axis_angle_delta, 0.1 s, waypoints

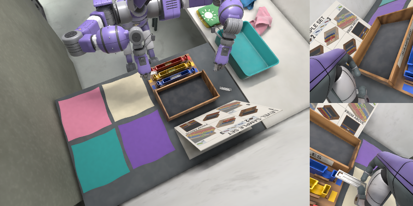R 518 -66 128, -1 0 -100, 100 -1 -1, 5, tips 17 32 106, 18 61 109, 6 45 64, -10 42 58. L 576 322 132, 2 5 -100, -88 48 0, 14, tips 17 -26 106, 17 -67 108, 6 -44 74, -10 -40 66. Base. Camera 938 -177 933, -29 13 -95, 30 95 4

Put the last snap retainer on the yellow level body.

right position: -3.7 6.7 -1.6; rotation: -0.34 -0.94 -0.08 0.4; gripper: 0.0; thumb: 0.1 0.3 -0.1; index: 0.1 -0.5 -0.3; middle: 0.0 0.0 0.0; ring: 0.0 -0.1 0.1
left position: 5.3 4.3 -2.3; rotation: 0.73 -0.65 0.21 0.4; gripper: 1.7; thumb: 0.0 0.0 0.0; index: 0.0 -0.2 0.0; middle: 0.0 0.0 -0.1; ring: 0.0 0.0 0.0
base: 0.0 0.0 0.0
